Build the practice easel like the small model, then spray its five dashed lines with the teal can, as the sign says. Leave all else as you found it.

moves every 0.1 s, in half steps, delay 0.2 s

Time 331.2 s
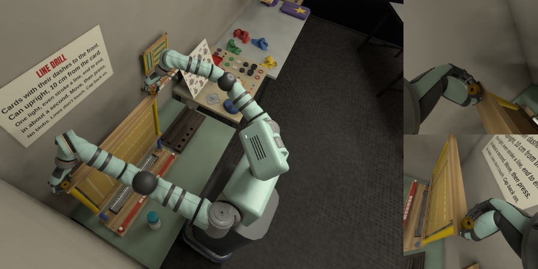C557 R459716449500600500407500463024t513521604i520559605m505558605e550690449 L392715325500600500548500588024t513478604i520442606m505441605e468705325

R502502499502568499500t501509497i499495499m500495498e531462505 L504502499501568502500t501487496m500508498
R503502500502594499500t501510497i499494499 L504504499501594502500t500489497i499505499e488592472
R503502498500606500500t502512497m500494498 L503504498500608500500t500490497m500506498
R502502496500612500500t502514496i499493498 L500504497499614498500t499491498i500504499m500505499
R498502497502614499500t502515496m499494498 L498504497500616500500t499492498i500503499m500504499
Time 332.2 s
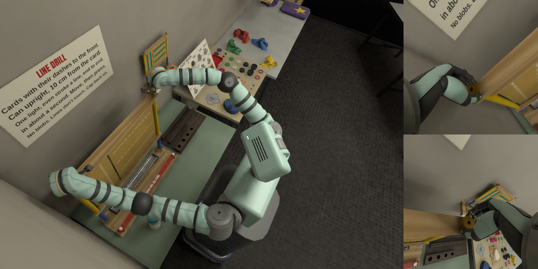C557 R459716448500600499466501594021t513523604i520558605m505556605e545672430 L393716325500600500586500449021t514477604i520444605m505442605e463723311

R508500504t501512497i499493498m500495498 Lt498490498i499504500
Rt501510498i499494499m500496499 Lt499489497i499504499
Lm500506498
Rt501509498i499495499m500497499 Lt498492498m500505499
Rt501508498i499496499 Lt498494499i500503500m500504499
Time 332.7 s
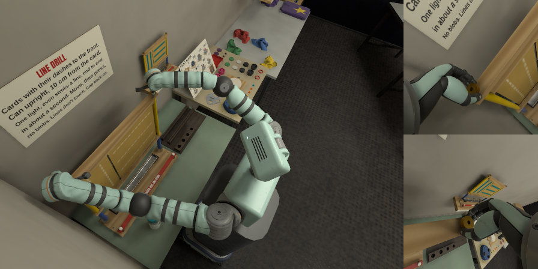C557 R460716449499600500480500598021t513523604i520558605m505556605e540674424 L393716326500600500578500438021t514476604i520444605m505442605e463721309

R502498499t500503499i500498499m500499499 L502498499t499497500i500501500m500502500
R503494500500496497500t500499500i500501500m500501500 L504494502499498498500t501500500i500499500m500499500
R504494502499460498500t500499500i500501500m500501500 L504494502499460498500t500501500
R504496502500416500500t500499500i500502500m500502500e557480568 L506496501500414500500t500501500i500498500m500498500
R508496501498392501500t500498500i500502500m500503500 L510496503500392500500t500502500i500497500m500498500
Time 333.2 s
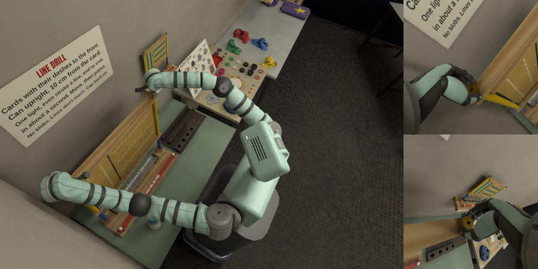C557 R459716448501600500475500597024t512521604i520559605m505557605e540674424 L392716325501600500581499442023t514478605i520443605m505441605e463720309

R508494501497384500500t500495500i500505500m500505500 L510494503498386501500t500505500i500495500m500496500
R506494501498382501500t500493500i500505500m500506500 L506494501498386501500t500506500i500495500m500495500
R503496500498384501500t500501500i500499500m501499500 L500498500498386501500t499498500i500501500m500502500
R500498500498394501500t500505500i500495500m500496500e494562533 L499498498497394500500i500504500m500505500
R500498500498404501500t500506500i500495500m500496500 L500498497497404500500
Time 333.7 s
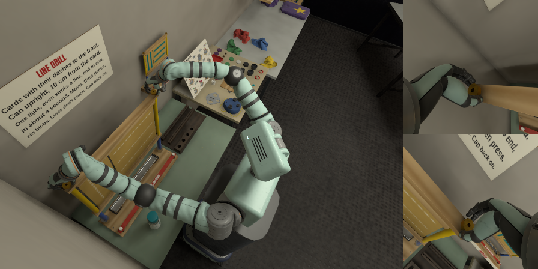C557 R460715448502600501404501529035t512516604i520564605m505562605e554677445 L393715325501600501592499539034t513483605i520437605m505436605e466723319

R502496496498420501500t500504500i500495500m500496500 L502498496500422500500t500499500i500502500
R504498495498456501500i499499500m500499500 L505498494498458501500t500494499i500502500m500503499
Rt501509498i499496499m500496499 L507496495498488501500t501487497i499505499m500506498
R507498495t501514496i499494498m500495498 L508496497t502482494i499508498m500508497
R506500498500512500500t501513497i499495499 L508498497500512500500t502485495i499506498
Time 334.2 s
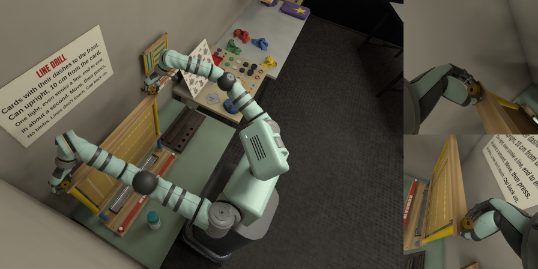C557 R459716449501600500407501463025t513521605i520559605m505557605e550689448 L392716325501600500548500588024t513478605i520442605m505441605e468705325

R504500499500546500500i499493499m500494499 L504500499500546500500t501487496
R503502500500578500500m500494499 L504502502502578499500t500491498i499504499m500507498e491586480
R503504498500596500500t502513496m500494498e520442483 L504502499502598499500t499492498m500506498
R502502496500608500500 L503502498500608500500t499490497
R500502497502614499500t503511497i499494498m500496498 L500502497500614500500t499489497
